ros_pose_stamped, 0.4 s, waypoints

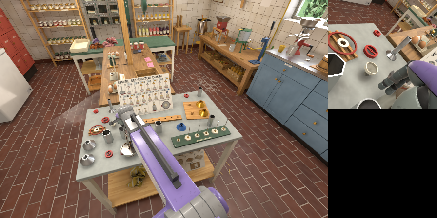R 703 -14 118, 0 0 -100, 100 0 0, 65, tips 15 7 122, 24 87 123, 6 87 123, -9 31 78, -18 32 71. Base. Camera 25 123 833, 61 -43 -67, -57 -82 0
pose: {position: {x: 0.7033, y: -0.0140, z: 0.1179}, orientation: {x: -0.708, y: -0.706, z: 0.000, w: 0.001}}
gripper: {position: 0.0650}
thumb: {thumb_x: 0.0153, thumb_y: 0.0074, thumb_z: 0.1220}
index: {index_x: 0.0237, index_y: 0.0874, index_z: 0.1230}
middle: {middle_x: 0.0062, middle_y: 0.0873, middle_z: 0.1229}
ring: {ring_x: -0.0085, ring_y: 0.0313, ring_z: 0.0785}
little: {little_x: -0.0184, little_y: 0.0319, little_z: 0.0706}
base: {forward: 0.0000, left: 0.0000, turn_left: 0.000}

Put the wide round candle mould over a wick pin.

pose: {position: {x: 0.7020, y: -0.0141, z: 0.0775}, orientation: {x: -0.708, y: -0.706, z: 0.000, w: 0.001}}
gripper: {position: 0.0657}
thumb: {thumb_x: 0.0153, thumb_y: 0.0070, thumb_z: 0.1220}
index: {index_x: 0.0236, index_y: 0.0880, index_z: 0.1230}
middle: {middle_x: 0.0062, middle_y: 0.0875, middle_z: 0.1229}
ring: {ring_x: -0.0085, ring_y: 0.0313, ring_z: 0.0782}
little: {little_x: -0.0181, little_y: 0.0321, little_z: 0.0710}
